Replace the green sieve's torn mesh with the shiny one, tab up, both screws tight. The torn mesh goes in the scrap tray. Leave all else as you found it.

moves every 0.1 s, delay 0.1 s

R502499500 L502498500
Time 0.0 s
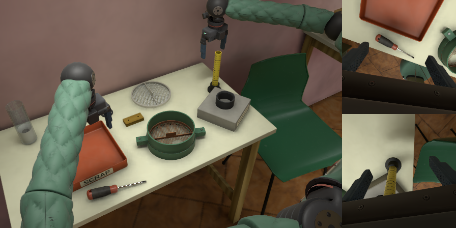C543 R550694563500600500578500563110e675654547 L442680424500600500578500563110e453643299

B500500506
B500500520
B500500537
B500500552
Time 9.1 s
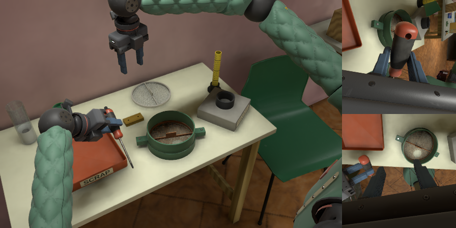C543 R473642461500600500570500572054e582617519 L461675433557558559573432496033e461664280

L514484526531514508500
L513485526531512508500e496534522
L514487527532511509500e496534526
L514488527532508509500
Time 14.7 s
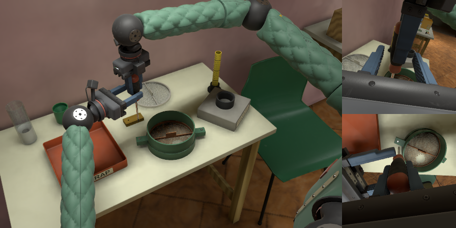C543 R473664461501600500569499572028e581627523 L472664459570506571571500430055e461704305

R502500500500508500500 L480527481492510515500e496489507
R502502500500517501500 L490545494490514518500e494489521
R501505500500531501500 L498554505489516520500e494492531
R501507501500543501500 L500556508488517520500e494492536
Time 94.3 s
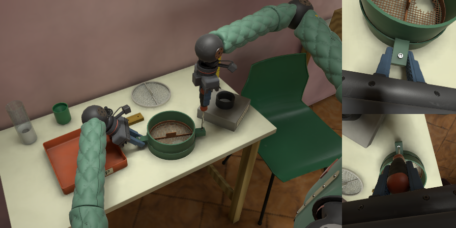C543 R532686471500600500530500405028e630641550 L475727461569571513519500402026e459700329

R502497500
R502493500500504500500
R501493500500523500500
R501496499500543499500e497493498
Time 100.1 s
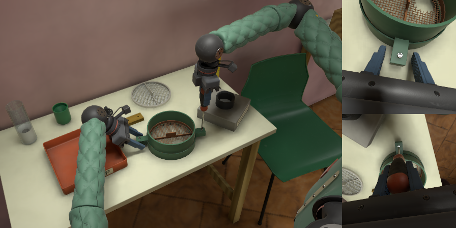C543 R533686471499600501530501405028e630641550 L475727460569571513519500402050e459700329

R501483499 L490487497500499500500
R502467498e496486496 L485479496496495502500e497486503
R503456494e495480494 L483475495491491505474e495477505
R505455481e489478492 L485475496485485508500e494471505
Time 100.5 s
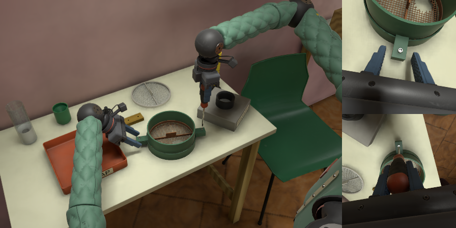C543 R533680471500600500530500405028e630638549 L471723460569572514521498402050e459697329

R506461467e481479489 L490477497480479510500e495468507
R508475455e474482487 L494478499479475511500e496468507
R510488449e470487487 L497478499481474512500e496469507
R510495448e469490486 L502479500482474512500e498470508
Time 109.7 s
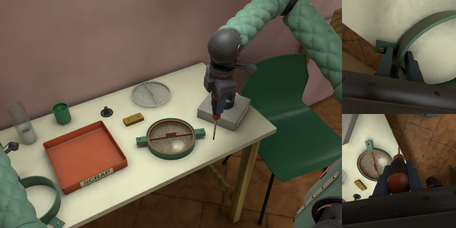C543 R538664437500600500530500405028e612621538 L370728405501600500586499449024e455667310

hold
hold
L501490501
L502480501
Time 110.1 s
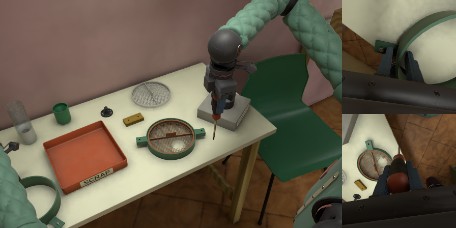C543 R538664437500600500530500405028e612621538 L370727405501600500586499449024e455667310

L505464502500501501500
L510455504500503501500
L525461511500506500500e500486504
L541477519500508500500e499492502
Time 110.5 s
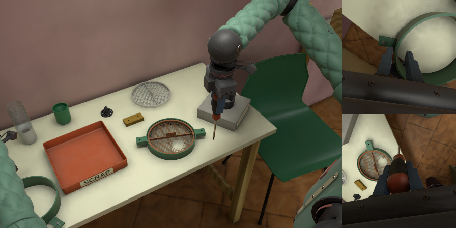C543 R538664437500600500530500405028e612621538 L373714406500600500584500446024e455663309

L551490524500509500500e500498499
L552496524500509500500
L553499524500509499500
L554499525500509499500
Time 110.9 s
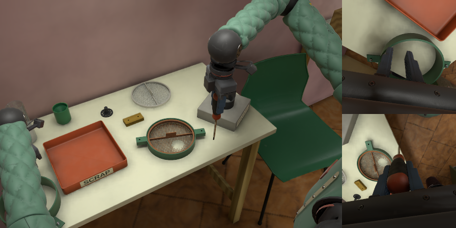C543 R538664437500600500530500405028e612621538 L395710416500600500576500435024e456660304

L554499525500510499500e499501508
L553498525500510500500
L553497525500509500500
L554499526500509499500
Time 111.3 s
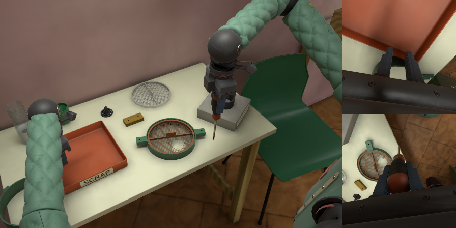C543 R538664437500600500530500405028e612621538 L414710425499600500567501426024e456659305

L553499525500509499500
L553499525500509500500e498500518
L553498524500509500500
L553497525500510500500
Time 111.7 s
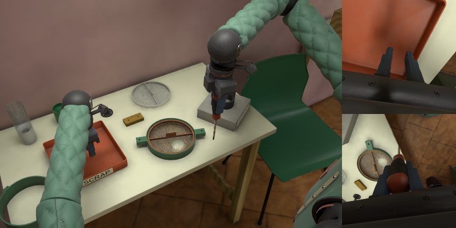C543 R538664437500600500530500405028e612621538 L436710435499600500558500418024e455660309

L553499525500510499500
L552498525500509499500e498501528
L552498524500509499500
L553498524500509500500
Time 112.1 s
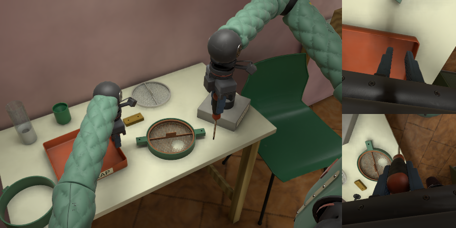C543 R538663437500600500530500405028e611620538 L460710446500600500544500410024e455659320

L554500525500509500500
L554498526500510500500e501503537
L552499524500509500500e502500536
L551499524500509500500e503501538
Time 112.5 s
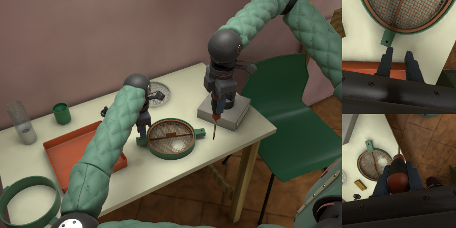C543 R538664437500600500530500405028e611621538 L479710455500600500533500406024e455659329

L552497524501509500500e504501539
L548498522501509499500e505503538
L537499517500507499500
L524499511500504500500
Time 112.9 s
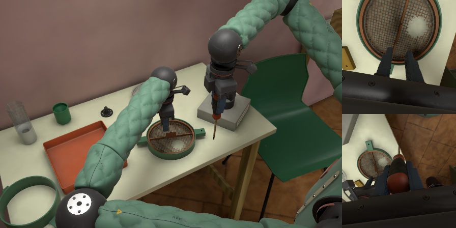C543 R539664437500600500530500405028e611621538 L499710464500600500521500402024e457658344

L512499504
hold
hold
L500498499
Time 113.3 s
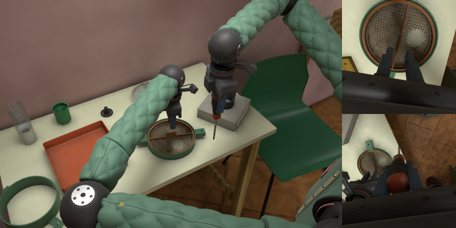C543 R538664437500600500530500405028e611621538 L503710466500600500519500402024e458658349

hold
hold
L500499499
L499499499
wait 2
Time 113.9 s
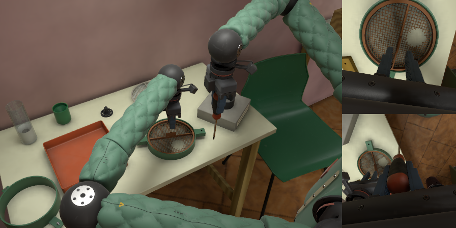C543 R539664437500600500530500405028e611621538 L503710466500600500519500402024e457658349

hold
L501505499500501500500
L500513499
L500523499
L500528499
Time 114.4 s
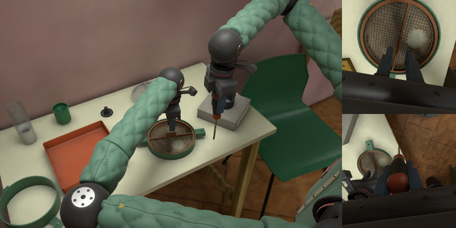C543 R539664437500600500530500405028e611621538 L503714466500600500518500402024e457660348

L501526499500501500500
L501516500e500510502
L501508500
L501503499
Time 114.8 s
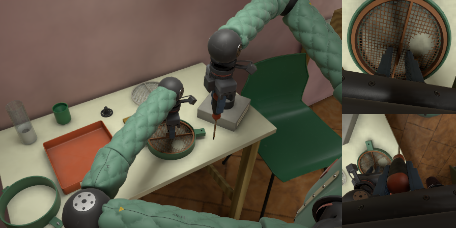C543 R538664437500600500530500405028e611621538 L503723466500600500518500402024e457665349

hold
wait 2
L500498500500500500476
hold
hold
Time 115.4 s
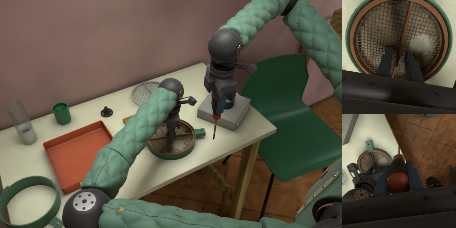C543 R538664437500600500530500405028e611621538 L503724466500600500518500402024e457665349

L501499499
hold
hold
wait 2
L501493499
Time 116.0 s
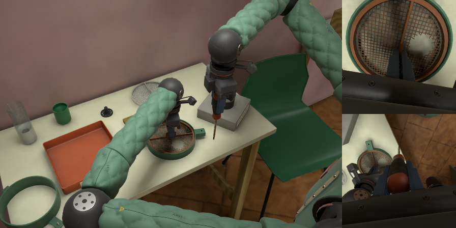C543 R539664437500600500530500405028e611621538 L503724466500600500518500402003e457665349

L500486499500499500500
L496472498500497500500
L490463496500494500500
L474467492500490500500e498485486
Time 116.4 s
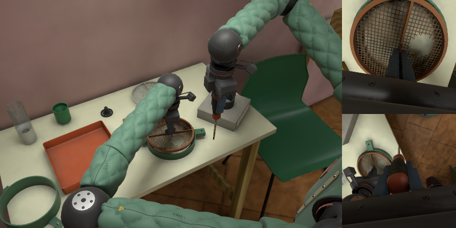C543 R538664437500600500530500405028e611621538 L501717466500600500520500402003e457663348

L459480488500486500500
L448492485500483500500
L447497485500484500500
L445499484500483500500
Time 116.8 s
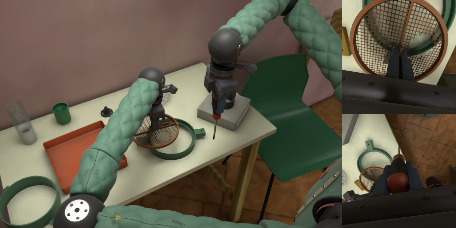C543 R538664437500600500530500405028e612621538 L484710461500600500540500408003e456659340

L448498484500484501500e498503480
L448498485500484501500e499500484
L447498485500484501500e499500487
L447499485500483500500
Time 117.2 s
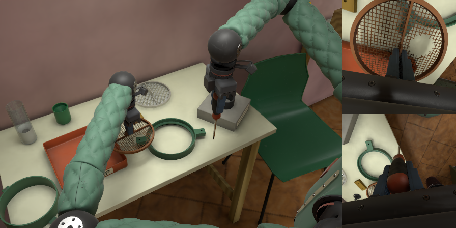C543 R538664437500600500530500405028e611620538 L462710455500600500560500420003e455658330

L448496486501484501500
L447500485500483501500
L449499486500484500500
L450500486500484500500e500503501
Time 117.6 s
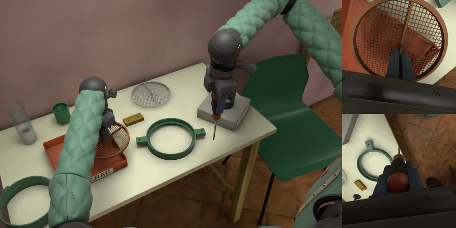C543 R538664437500600500530500405028e611620538 L440710450500600500577500436003e455660324

L454503486500485501500e500501503
L469507491500489501500
L486509496500493501500
L497506499
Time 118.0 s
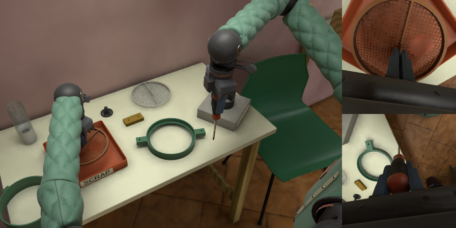C543 R538664437500600500530500405028e612621538 L423713445500600501587500451003e455660322

hold
L502498501500500500500
hold
hold
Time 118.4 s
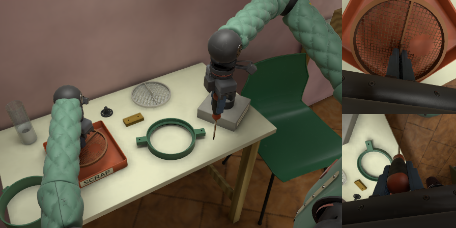C543 R538664437500600500530500405028e612621538 L423715445500600500588500453003e455661322

hold
hold
L503498500
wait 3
L502505501
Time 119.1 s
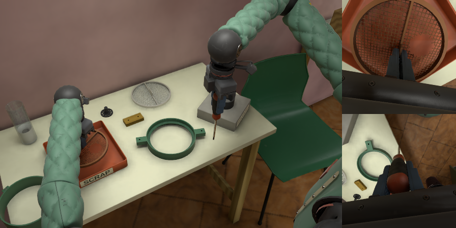C543 R538664437500600500530500405028e612621538 L423715445500600500588500453003e455661322

L503514501
L502522501
L501525500
L501520500
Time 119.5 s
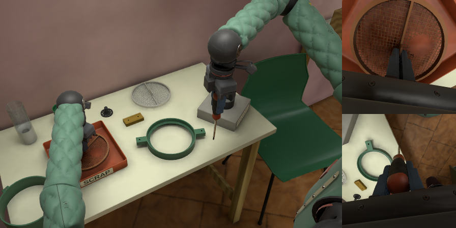C543 R538664437500600500530500405028e612621538 L423722446500600500588500453003e455664322

L502512500
L502503500
hold
hold
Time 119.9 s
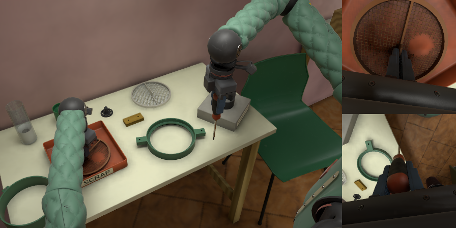C543 R538664437500600500530500405028e612621538 L423727445500600500588500453003e455667322

hold
L501498501500500500523
hold
hold
hold
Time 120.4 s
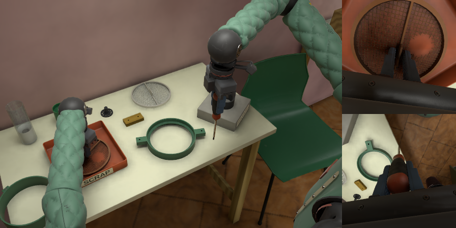C543 R538664437500600500530500405028e612621538 L423727446500600500588500453026e455667322

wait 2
L501490500
L502480501500499500500e499493508
L507467509500496501500e500486515
L514463520500492500500e501486523
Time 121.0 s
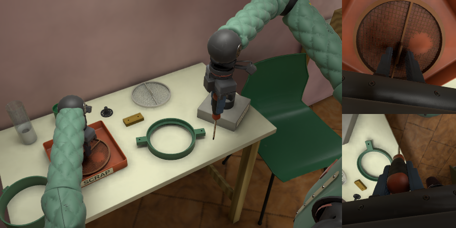C543 R538664437500600500530500405028e611621538 L423724446500600500588500453026e455665322

L523472535500489500500e501492537
L528487545500487500500e502500548
L531497550500486500500e504502552
L533502551500486500500e506505555
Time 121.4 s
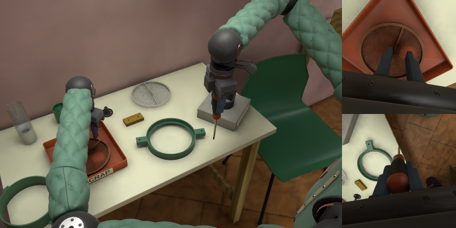C543 R538663437500600500530500405028e612620538 L431713458500600501594500466026e455660333

L532499551500486500500e509503554
L532497550500486500500e510501554
L533500549500486500500e513505554
L532497551501486500500e515501555
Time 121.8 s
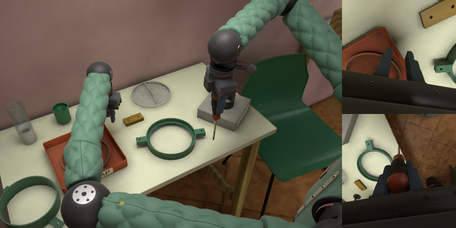C543 R538664437500600500530500405028e611621538 L444714479500600500599500486026e458660352

L532502550500486501500
L531497550500486501500
L532498549500486500500
L532499549501486500500e524505556
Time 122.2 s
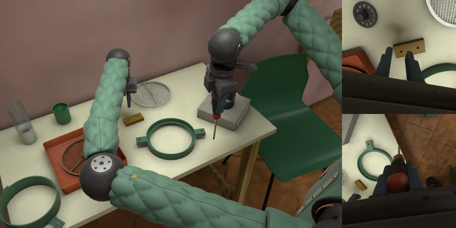C543 R538664438500600500530500405028e612621538 L457714500499600500600501506026e465659373

L531499550501486500500e528504555
L531499549501487500500e531504556
L531502547500487500500e535507557
L528498545500487501500
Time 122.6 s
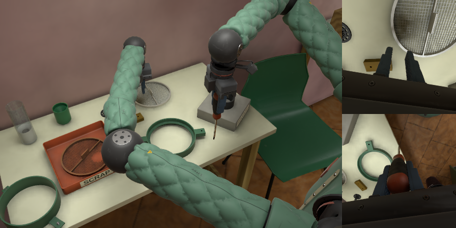C543 R539664438500600500530500405028e611621538 L470715520500600500597500525026e475660393

L522498535501490501500
L515497523501494500500
L507498509501497500500
hold
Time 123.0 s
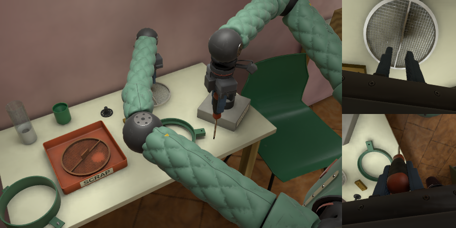C543 R539664438500600500530500405028e611621538 L480715536500600500592500539026e486660408

hold
hold
hold
hold
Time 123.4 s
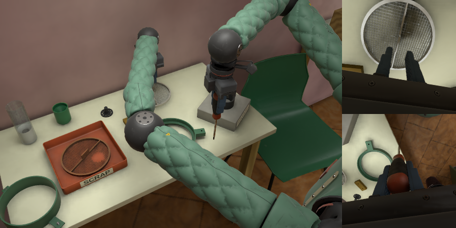C543 R539664438500600500530500405028e611621538 L481715537500600500592500540026e487660409

L500498498
L499498497
hold
hold
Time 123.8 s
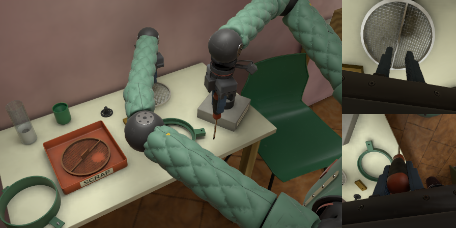C543 R539664438500600500530500405028e611621538 L480715536500600500592500540026e487660409

hold
L501505498
L501513498
L500523498
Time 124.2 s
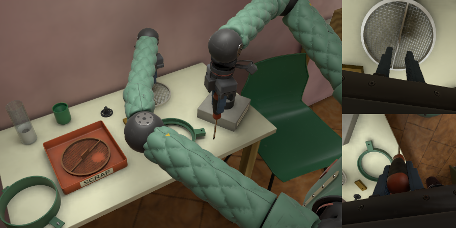C543 R539664438500600500530500405028e611621538 L480716536500600500592500540026e486660409

L500528499
L500525499
L501516499
L501506498
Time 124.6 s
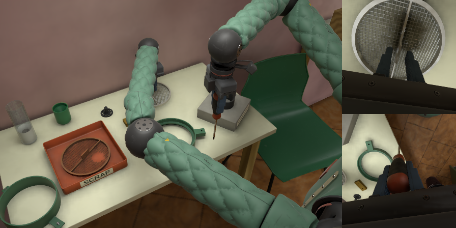C543 R538664438500600500530500405028e611621538 L480727536500600500592500540026e486667409

L501502498
hold
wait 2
L500498499500500500474
hold
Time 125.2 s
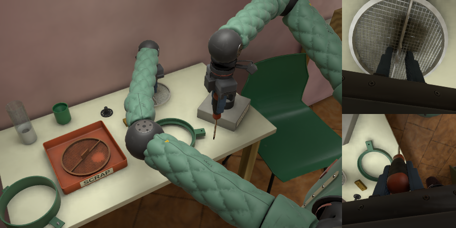C543 R539664438500600500530500405028e611621538 L480729536500600500592500540026e486668409

hold
hold
hold
hold
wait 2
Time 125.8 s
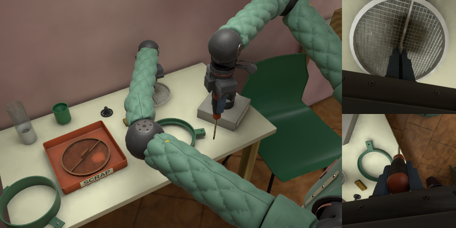C543 R539664438500600500530500405028e611621538 L480729536500600500592500540003e486668409

Re500505502 L501492498e506499507
L501485498e504494507
L502471494500501500500
L505464487500503500500
L509468471500507500500
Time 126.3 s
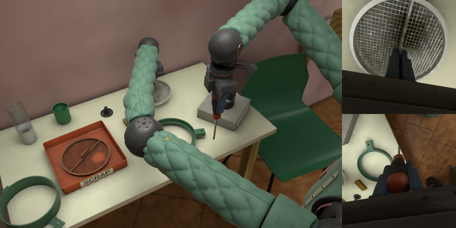C543 R539664438500600500530500405028e611621537 L481721535500600500592500539003e485663407

L514483456500509500500e476496467
L516495447500510499500e472502458
L518499446500510499500e474506457
L518499447500510499500e477504458
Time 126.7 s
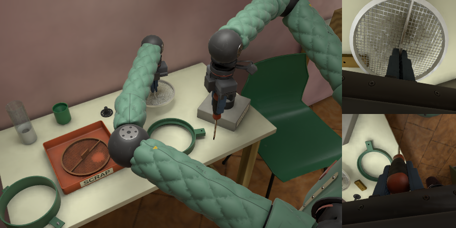C543 R539664437500600500530500405028e611622537 L485716520499600500596501529003e475660393

L519503445499510500500
L519501445499510500500
L519501445499510499500
L518501445499510499500e485505459
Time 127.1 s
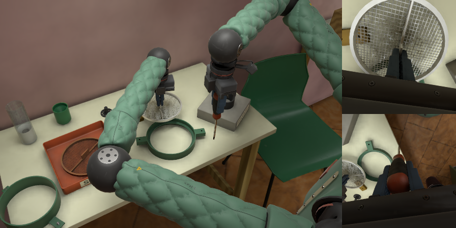C543 R539664438500600500530500405028e612621538 L492716499499600501599501515003e466661375

L518502446499510499500
L518501447500510500500
L517502450500509500500
L513501462499506500500
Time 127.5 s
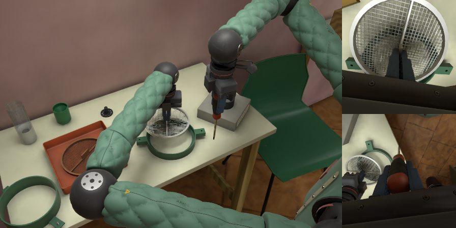C543 R539664437500600500530500405028e612621538 L499717477499600501600501501003e459661357

L509501474499505499500
L505500488
hold
hold
